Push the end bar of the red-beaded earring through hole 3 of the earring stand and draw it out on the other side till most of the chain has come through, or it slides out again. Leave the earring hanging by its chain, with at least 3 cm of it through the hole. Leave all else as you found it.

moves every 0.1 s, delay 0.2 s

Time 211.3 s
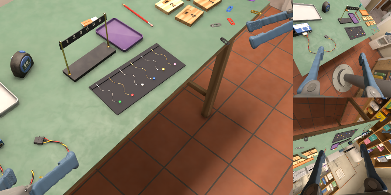C553 R579647415414551500478462410124e692642362 L455642313514564576594467511124e485614191

hold
Re506492503
Re516479507
Re523467511
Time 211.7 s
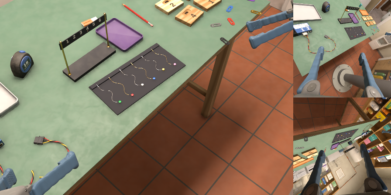C553 R579647416414551500478462410124e692642362 L455642313514564576594467511124e485614191

Re527459514
Re526455516
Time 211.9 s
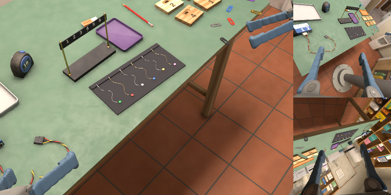C553 R579647416414551500478462410124e695637363 L455642313514564576594467511124e485614191

Re524453517
R500500500e521453517
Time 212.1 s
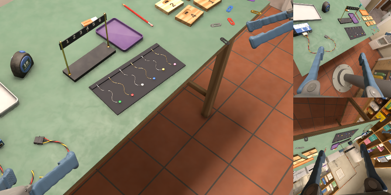C553 R579647416414551500478462410124e700631366 L455642313514564576594467511124e485614191

Re518453518
Re515453518
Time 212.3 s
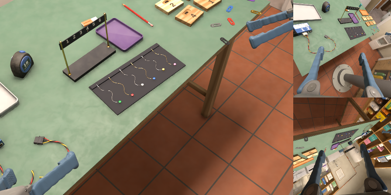C553 R579647416414551499478462410124e703623369 L455642313514564576594467511124e485614191

R496501499499500502460e509462517 L500501501499499499460
R489504498497500505460e502482514 L500502503498497496460
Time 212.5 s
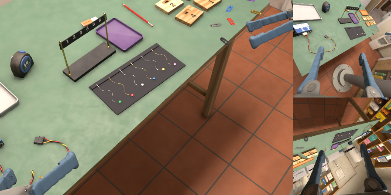C553 R579647416414551499478462410124e706616371 L455642313514564576594467511124e485614191

R481507496494500509460 L499503506497495492460
R473511495491500513460 L499505509496492488460
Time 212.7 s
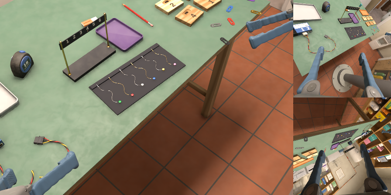C553 R578647415413550499479461411115e707611374 L455642313514564575593466512121e485614191

R467514495489502515460 L498506512495490485460
R463516497486504517460 L499507515494488483460
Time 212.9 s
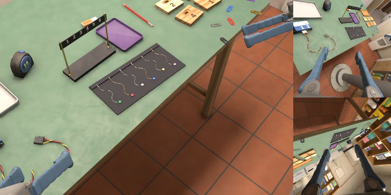C553 R574649415410544497481456412084e705613376 L455643314515565575591461516084e484615193

R462516499485507518460 L498507517492487481460
R461516502484510518466 L499506519491486480460
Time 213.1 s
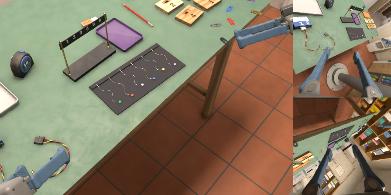C553 R569651414407536495484449416047e702620376 L455644316516566574586454522063e483617196

R461514505484513518500 L498505520491486480471
R461512508484515516500 L498505521490485481500
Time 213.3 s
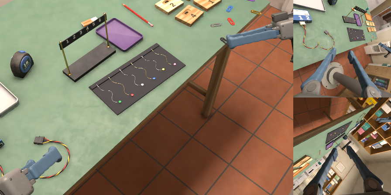C553 R563653414404527497486440421017e698628374 L455645319518567572578446530027e481619200

R462509511484516514500 L498505521490485481500
R462505514484518513500 L498504522490485481500
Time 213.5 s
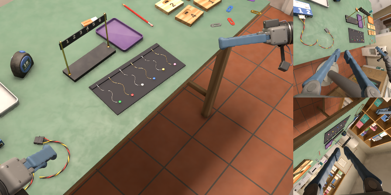C553 R557656415402518502486432428013e693637371 L454646322520569570570440539014e478620204

R462503516484519511500 L497503522490486482500
R461499516484519509500 L497502522490486483500
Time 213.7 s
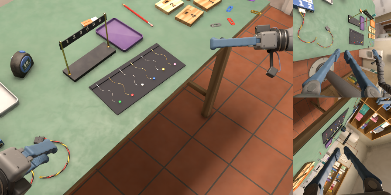C553 R550657418401510512485424437013e688644369 L454647326522571567557435550014e476622209

R461495516484518508500e484470574 L497502522489486483500
R462493516483518506500e477460587 L498502522489486483500
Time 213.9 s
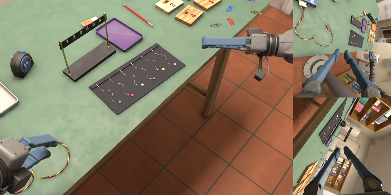C553 R545657420402507519483419444013e684646372 L454647329524572566549433555014e474622214

R464494517481519503500e467470575 L498501523488486483500
R464498515480519499500e458484559 L499501523488486482500
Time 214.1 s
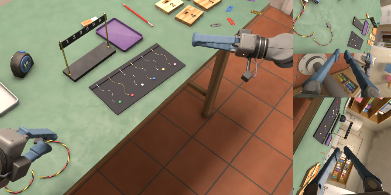C553 R536655423404504529483412455013e681640385 L453648333526573563536432564014e472623219

R462500511479517495500e452497544 L499500523487486482500
R460500503478515492500e447504535 L499500523487485483500
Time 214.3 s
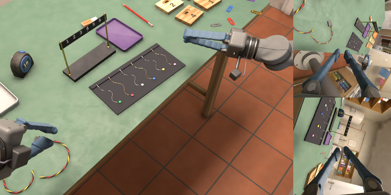C553 R532654425407506536480409464013e675637395 L453648336528575560527433569014e470623225

R460501496477512489500 L500500523487486483500
R461502488477509487500 L501500522487486483500
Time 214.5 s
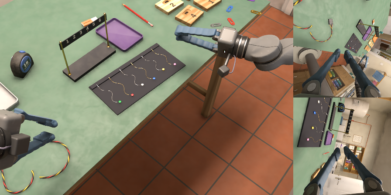C553 R524654426412515545474406479013e667638401 L453648340532576557512437577014e469623231

R463503483477507485500 L501500522487486483500
R466504479478505483500 L502500522486485484500
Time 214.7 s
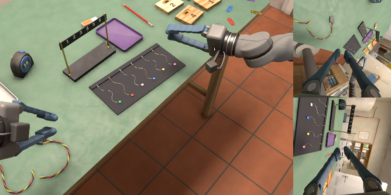C553 R520654425415523547469406489013e659639405 L453648343534577554503441581014e467622236

R470505476479504482500 L502500522486485484500
R473508475480504481500 L504500522486485484500
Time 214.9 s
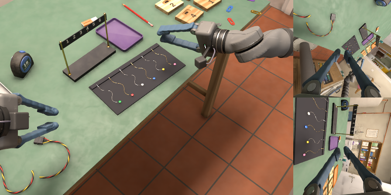C553 R514654423419535546462408502013e649641407 L453648346537577552492447585014e466621242

R475509474480504480500 L504500521486486484500
R477509475481505480500 L504499521485486484500
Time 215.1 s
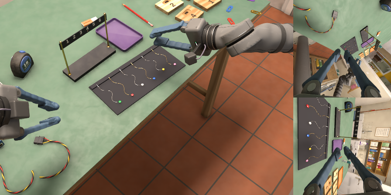C553 R510655419424547544453413513013e639643408 L454648350540578549481455587014e466620247

R479509475481506480500 L504499521485485484500
R481509476482507480500 L504498521485485485500
